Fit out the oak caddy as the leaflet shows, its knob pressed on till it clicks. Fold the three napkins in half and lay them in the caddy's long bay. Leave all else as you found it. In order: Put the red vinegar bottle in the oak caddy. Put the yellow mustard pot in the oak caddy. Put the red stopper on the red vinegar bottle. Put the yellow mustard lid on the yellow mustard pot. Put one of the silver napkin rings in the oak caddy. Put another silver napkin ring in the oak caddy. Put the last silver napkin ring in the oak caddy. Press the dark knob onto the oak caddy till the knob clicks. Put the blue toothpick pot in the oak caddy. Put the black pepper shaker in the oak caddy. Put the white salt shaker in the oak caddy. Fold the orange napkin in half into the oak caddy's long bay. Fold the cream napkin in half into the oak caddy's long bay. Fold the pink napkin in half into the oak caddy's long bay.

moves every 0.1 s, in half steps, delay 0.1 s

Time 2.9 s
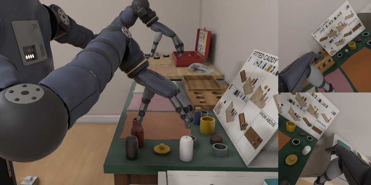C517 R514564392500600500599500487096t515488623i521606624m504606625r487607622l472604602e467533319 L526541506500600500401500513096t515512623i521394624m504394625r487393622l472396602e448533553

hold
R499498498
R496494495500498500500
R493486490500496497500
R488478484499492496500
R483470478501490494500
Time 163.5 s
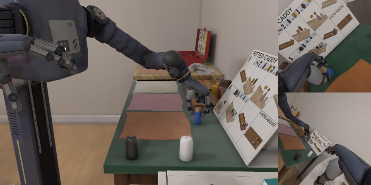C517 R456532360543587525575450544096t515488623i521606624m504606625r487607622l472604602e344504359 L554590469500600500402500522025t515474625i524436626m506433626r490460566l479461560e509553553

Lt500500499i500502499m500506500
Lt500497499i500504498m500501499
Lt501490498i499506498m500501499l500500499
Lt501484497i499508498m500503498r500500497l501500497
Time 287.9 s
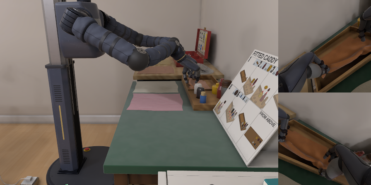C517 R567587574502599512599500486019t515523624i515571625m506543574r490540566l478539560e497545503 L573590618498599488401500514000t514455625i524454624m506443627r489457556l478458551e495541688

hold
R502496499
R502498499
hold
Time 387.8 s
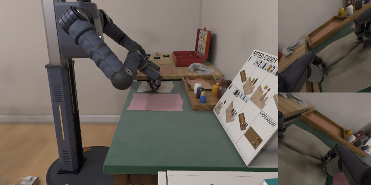C517 R517600583501599512599500488000t516540622i517554623m507544567r490540560l479540554e480564500 L518599628500599488401501511000t517456620i519448622m506455563r490457556l478458551e463540711

R500508500t501517493i503483492m500500497r500501498 Lt501490496i501513494
Rt501515495i503485494m500501498r500501498l500501499 Lt501492497i502510496
Rt501512496i502488495m500501498l500501499 Lt501496499i501506498
Rt499510497i498490496r500501499 Lt500499500i499503499
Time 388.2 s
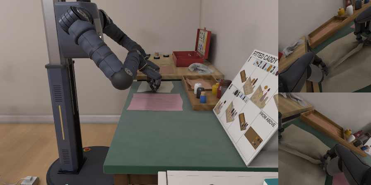C517 R517600583502599512599500488000t517539622i520553624m507544564r490542557l478541552e480564500 L517599628500599488401501511000t516457621i518448623m506455563r490457556l478458551e463540711

Rt500508498i499492497r499501499 Lt500501501i499501500
Rt500505499i499494499 Lt500502501i499499501m500501501r500500501l501501501
Rt501503499i500496499 Lt500503501i500498501m500501503r500501502l501501502
Rt500502499i500497499m500500501 Lm500501504r500501503l501501503
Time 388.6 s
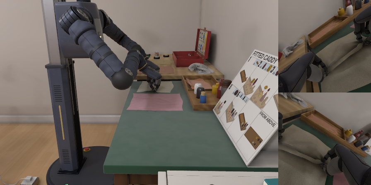C517 R517599583502599512599500488000t515539623i517554624m507545562r490543556l478542551e480564501 L517600628500599488401501511000t515458622i517447624m506455563r490457556l478458551e463540711

Rt500502500i500498500m500500502r500500501l501500501 Lt500503501i500497501m500501505r500501504l501501503
Rt501507498i501493498m500499504r500499503l501499502 Lt500498500i500503499l500501503
R500508497t502516494i503484493 Lt501488496i502512495m500500501l500500501
R500508497t503524489i504477488m500500501r500500501 L501504502t503479491i504521490m500499498r500500499l500499499
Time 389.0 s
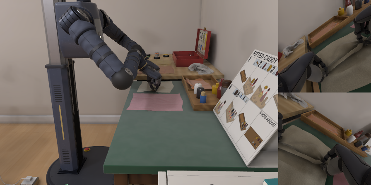C517 R517599583502599513599500488000t515538623i517553624m507545564r490542557l478541552e480564501 L517600628500599488401501511000t516459622i517447624m506457568r490459560l479460555e463540711

R499506498t503525489i504477488m500501498r500501498l500501499 L501504502t503479490i504520489m500500497r500499497l501499498
Li504521489m500500497l501499498
Rm500500498l500501498 L501506502t503479490m500500497r500499497l500499498
Ri505476488r500501499 L501504502l500500498
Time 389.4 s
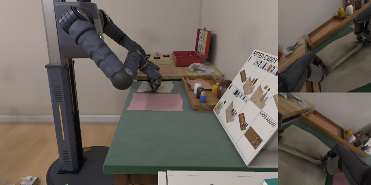C517 R517599583501599512599500488000t515539623i517553624m507545564r490542557l478541552e480564501 L517600628499599488401501511000t515458622i517449623m507456566r490458559l479459553e463540711

Rm500500499 Lt503478490m500499498l500500498
Lr499499499
Rt504525489
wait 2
Ri505475487
Rt504526488
R499504498 L501502502
R499500498 L501498502
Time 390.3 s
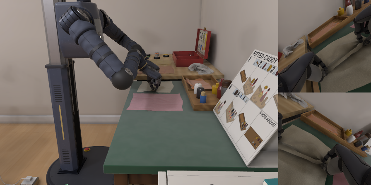C517 R517599583501599512599500488000t515539623i517553625m507545563r490543556l478542551e480564501 L517600628499599488401501511000t515457622i517449624m507455563r489457556l478458551e463540711

R499494498 L504492502
R499488498 L503486500
R497482500 L502482499i504522489
R498480501 L502482499
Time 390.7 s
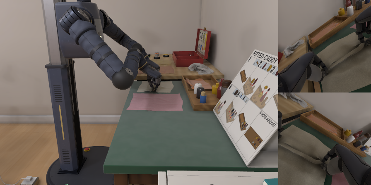C517 R517598583501599512599500488000t515539623i517553625m507545563r490543556l478542551e481564501 L517598628499599488401500511000t514457622i517449624m507455563r489457556l478458551e464539712

R498484501 L502484499t501500502i500500502m500501511r501503510l501502509
hold
Lt501500501i500502500
Lt502485495i502516494m500500501r499500500l500500501
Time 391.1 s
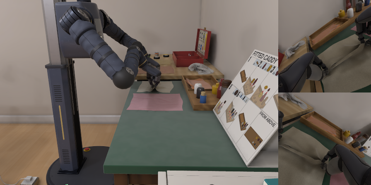C517 R517595583501599512599500488000t515539623i517553625m507545563r490543556l478542551e481563501 L518595628499599488401501511000t514459625i517447626m507456573r490460565l479461559e464538712

Lt502486495i502514494m500500497r500500497l500500497
Lt501494498i501505498r500500497l501500497
Lt502496499i501504499m500500497r500500497
R500498500 L500498500t501496498i501504499m500500497r500500497l500500498
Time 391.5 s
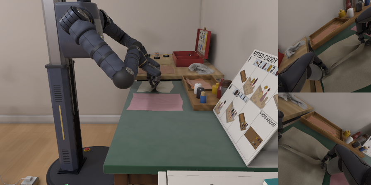C517 R517595583501599512599500488000t515539623i517553625m507545563r490543556l478542551e481563501 L518595628499599488401501511000t514458624i517448626m507456571r490460563l479461557e464538712

R500496500 L500496500m500500497r500499498
R497490500 L502490499l500499498
R497486500 L502486499i500503499l500499499
R497484500 L502484499t501495498m500500501
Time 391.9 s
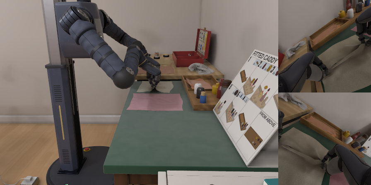C517 R516594583501599512599500488000t515539623i517553625m507545563r490543556l478542551e482563501 L518594628499599488401501511000t514460624i517450625m507456568r490459561l479460555e464538712

R497484500 L503484500
R497484500 L503484500i501502499
R498484501 L502484499
R498488501 L502488499t501495499i501501500
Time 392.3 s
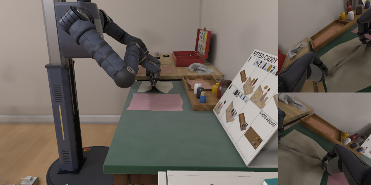C517 R516590583501599512599500488000t515539623i517553625m507545563r490543556l478542551e483562502 L518590628499599488401501511000t514461624i517450625m507456569r490459560l479460555e465537712

R498494501 L503492500t501496499i500499500m500500501r500500501l500501501
R499498498 Lr500500502l500501502
Lt501495498i500502499r500500501
Lt501496499i500499500
R500500500 Li500499500m500500501r500500501
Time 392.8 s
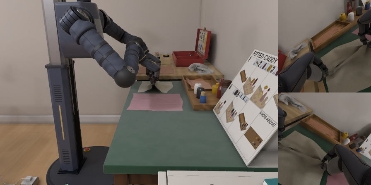C517 R516589583501599512599500488000t515539623i517553625m507545563r490543556l478542551e483562502 L519589628499599488401501511000t514461624i518450625m507456570r490459562l478461556e465536712

hold
Lt501496499m500500502l501500501
Li500498500r500500501
hold
Ll500500501
Lt500497498m500500501r500500501
hold
Lt500496498
Lt501494498i500500499m500500499r500500499l500500499
Lm500500497r500500498l500500498
Lr499500497
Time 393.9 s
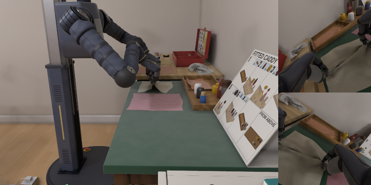C517 R516589583501599512599500488000t515539623i517553625m507545563r490543556l478542551e483562502 L519589628499599488401501511000t514461624i518450625m507456572r490459564l479461558e465536712

Lt501495499m500500498l500499498
Lm500500499
Lm500500499
Li501499500
Lt501496498l501500500
Li500498500
Li500499500
Lt500500499i499495501m500500501r500500501
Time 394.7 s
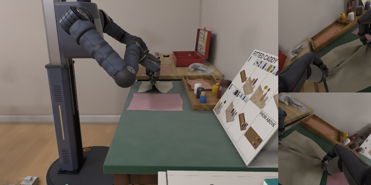C517 R516589583501599512599500488000t515539623i517553625m507545563r490543556l478542551e483562502 L519589628499599488401501511000t514461623i518451625m507456569r490459561l479460555e465536712

L502500499t500513501i498482503m500500503r500500502l500500502
L506500498500500503500t500525501i498468502m500500505r500500503l501502503
L510502497t501526500i498468500
L515502496501500504500i499481498r500500502l500501502
L518502494501500504500t500507500i499493498r500500502
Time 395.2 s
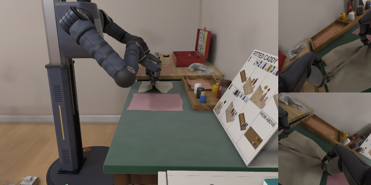C517 R516589583501599512599500488000t515539623i517553625m507545563r490543556l478542551e483562502 L520589627498599488401499511027t514482624i516424628m507456573r490459564l479461558e466537712

L521502495501500504500t500501500
L521504495501500504500i499501499
L521504495502500506500
L521502495502500506500
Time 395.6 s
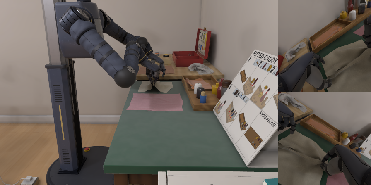C517 R516589583501599512599500488000t515539623i517553625m507545563r490543556l478542551e483562502 L524590626494599488401496511037t514489624i515418626m507456574r490459566l478461559e469539709

L521504495499500506500t500499500
L522504496499500506500
L522504496501500504500t500498501i500501500
L521508495502500506500
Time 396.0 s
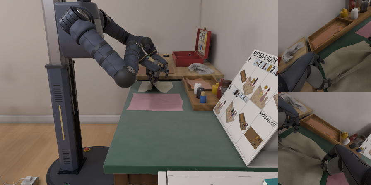C517 R516589583501599512599500488000t515539623i517553625m507545563r490543556l478542551e483562502 L528591625490599489401491511036t515488624i515419625m507456574r490459566l478461559e473540707

L516512495
L515516496
L509518498500500500500
L504520499
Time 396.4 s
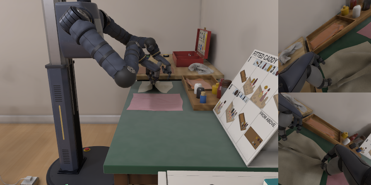C517 R516589583501599512599500488000t515539623i517553625m507545563r490543556l478542551e483562502 L532593624487599489401488511034t515486625i515419625m507456574r490459566l478461559e476542704

L504518499
L504514499
L502510499
L500506500
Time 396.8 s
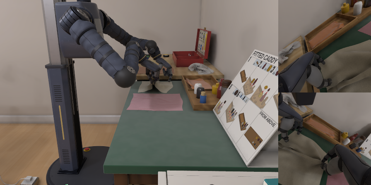C517 R516589583501599512599500488000t515539623i517553625m507545563r490543556l478542551e483562502 L533597624487599489401488511034t515486625i515419625m507456574r490459566l478461559e476544703

hold
hold
L500500500
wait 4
R500500500500498500500 L500502500
L502502499
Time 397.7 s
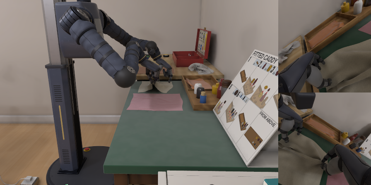C517 R516589583501599512599500488000t515539623i517553625m507545563r490543556l478542551e483562502 L533598624487599489401488511034t515486625i515419625m507456574r490459566l478461559e476544703

R502502499 L504502499
R504502499 L509500498
R504502499 L510500497
R506502501 L512500499
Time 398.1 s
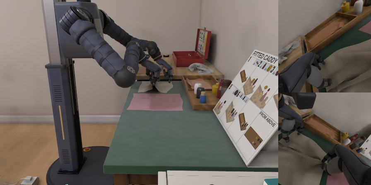C517 R516589583501599512599500489000t515539623i517553625m507545563r490543556l478542551e483562502 L534598624487599489401488511033t515486625i515420625m507456574r490459566l478461559e476544703

R507504500 L513500498
R507504500 L515500496
R507504500 L515500496
R507502500 L513500498i500498500
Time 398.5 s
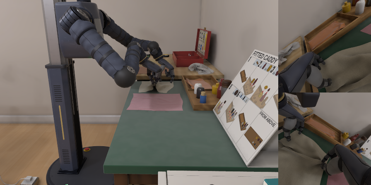C517 R517590583501599512599500489000t515539623i517553625m507545563r490543556l478542551e483562502 L537598624487599489401488511033t515486625i515421625m507456574r490459566l478461559e478545702

R507502500 L513500498
R508504501 L515500496
R510504500 L515500496e511496494
R507502500 L515500496
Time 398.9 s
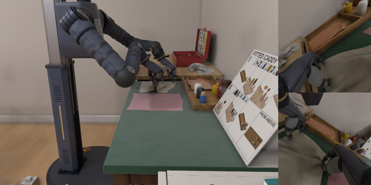C517 R519591583501599512599500489000t515539623i517553625m507545563r490543556l478542551e483562502 L540598623487599489401488511034t514486625i515420625m507456574r490459566l478461559e479545700

R506502498 L514500499
R506504498 L512500499
R506504501 L509500498
R504502499 L509500498
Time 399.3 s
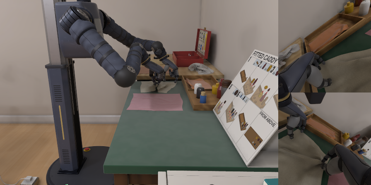C517 R521591583501599512599500489000t515539623i517553625m507545563r490543556l478542551e483562501 L543598623487599489401488511034t514486625i515420625m507456574r490459566l478461559e481545699

R503500500 L507500500
L504500499
R501500502
L502500499
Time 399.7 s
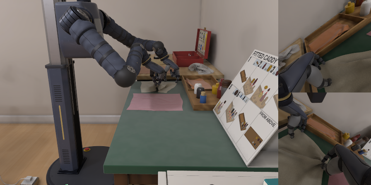C517 R521592583501599512599500489000t515539623i517553625m507545563r490543556l478542551e483562502 L545598622487599489401488511034t514486625i515420625m507456574r490459566l478461559e482545698

hold
hold
Li500499501
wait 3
L502502499
hold
L504502499i500498500
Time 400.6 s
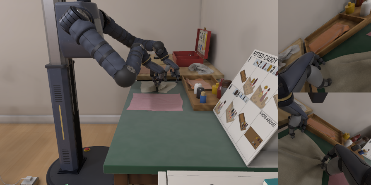C517 R521592583501599512599500489000t515539623i517553625m507545563r490543556l478542551e483562502 L545598622487599489401488511033t514486625i515421626m507456574r490459566l478461559e482545698

L509502498i500498499
L510504497
L512502499
L512502499i499496500
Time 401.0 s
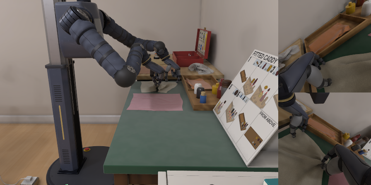C517 R521592583501599512599500489000t515539623i517553625m507545563r490543556l478542551e483562502 L547598622487599489401488511032t514486625i515422625m507456574r490459566l478461559e483546697

L510502497i499496500
L509502498i500495500
L507502500
L504502499
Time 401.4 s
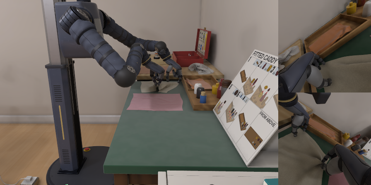C517 R521592583501599512599500489000t515539623i517553625m507545563r490543556l478542551e483562502 L548598622487599489401488511033t515486625i515421625m507456574r490459566l478461559e484546696

hold
L502502499i499495501
hold
Li499494501
Li500494500
Li500494500
Li500494500
hold
hold
Li500494500
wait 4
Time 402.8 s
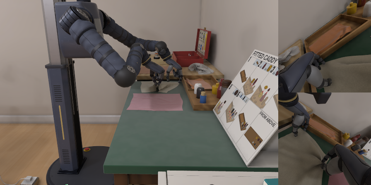C517 R521592583501599512599500489000t515539623i517553625m507545563r490543556l478542551e483562502 L549598622487599489401488511034t515486625i515419625m507456574r490459566l478461559e484546696

R502500499502500499500
R502500499503500500500 L500502500
R499500498504502499500 L500500500
R499500498506502501500 L500496500
R500500500506500501500 L496486501499500498500
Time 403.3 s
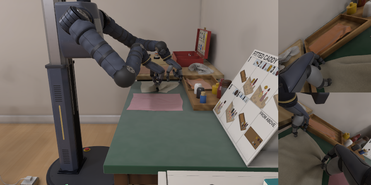C517 R521592583501599514599500489000t515539623i517553625m507545563r490543556l478542551e483562501 L549598622487599489401488511034t515486625i515418625m507456574r490459566l478461559e484546696

R502500499504500499500 L491478502499500496500i500499500
R499500498 L478480504498500494500i500503500
R499500498502502499500 L466486505500502493500i500505500
R499498498503502500500 L459492505501502494500
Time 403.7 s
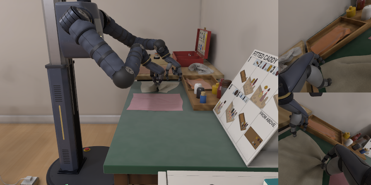C517 R522592583502599517599500488000t515539623i517553625m507545563r490543556l478542551e482562500 L547595622490599489401491512036t515486625i515415626m507456574r490459566l478461559e482545698

L459496505499500496500
R500498500503500500500 L459498505498500494500
R500498500504500499500e502496493 L460496507498502494500
L462496506499502496500
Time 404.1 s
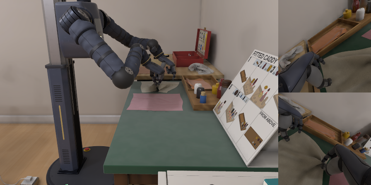C517 R521591583502598519599501487000t515539623i517553625m507545563r490543556l478542551e481562499 L538593623495599488401496512034t515486625i515419626m507456574r490459566l478461559e477544703

L466498505499500496500
R499500498502502499500 L472500503499500496500
L478498501
L487498502
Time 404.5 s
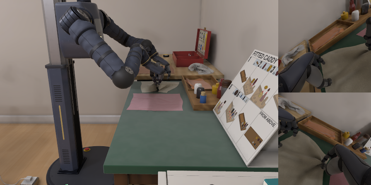C517 R521591583502598520599500487000t515539623i517553625m507545563r490543556l478542551e481562498 L531593624498599487401500513034t515486625i515419626m507456574r490459566l478461559e472543707

L491500502502500499500
hold
hold
hold
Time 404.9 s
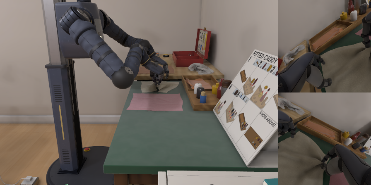C517 R521591583503598521599500487000t515539623i517553625m507545563r490543556l478542551e481562498 L529593625499599488401501513034t515486625i515419626m507456574r490459566l478461559e470542707

hold
Lt500501500m500500501
Lt500505501i501494501m499500509
Lt500513501i504486501m498492529
Lt500520499i505479499m499465546
Lt501520498i506485499m500441540
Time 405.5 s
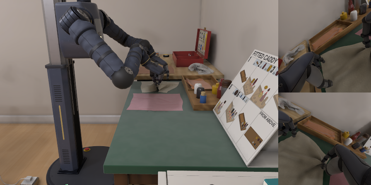C517 R521591583503598521599500487000t514539623i517553625m507545563r490543556l478542551e481562498 L529593625499599488401501513049t515495626i517409627m505454594r490459566l478461559e471542707

Li506489498m502453522
Li504495499m502472503
Lm501488499
Lt500501500
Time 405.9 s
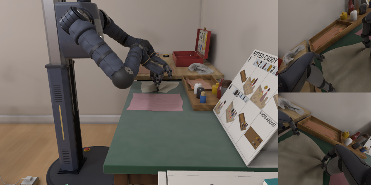C517 R521591583503598521599500487000t514539623i517553625m507545563r490543556l478542551e481562498 L529593625499599488401501513096t515512623i524395625m506399626r490459566l478461559e471542707

hold
Lt500491501i500506501m500506500
L498502501t500487502i500513501m500512500
L498504501t500486501m500512500
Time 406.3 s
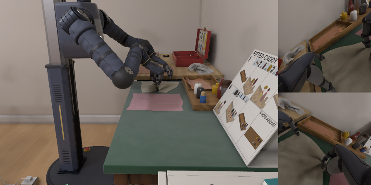C517 R521591583503598521599500487000t514539623i517553625m507545563r490543556l478542551e481562498 L529593625499599488401501513095t515509624i524400626m506397625r490459566l478461559e471542707

L497506500m500512500
L497506500i500507499m500512500
L500508500t499496498i500510499m500512500
L500508500t499490500i500511500m500505500
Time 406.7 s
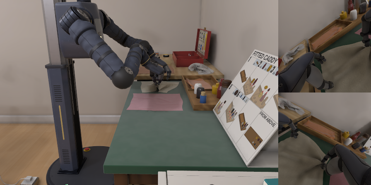C517 R521591583503598521599500487000t514539623i517553625m507545563r490543556l478542551e481562498 L529594625499599488401501513069t515497625i524412626m506414625r490459566l478461559e470543707

L497506500t500490500i500505500m500505500
L497506500t500496500i500503500
L498506501t500497500
L498508501t500497500i500503500m500502500
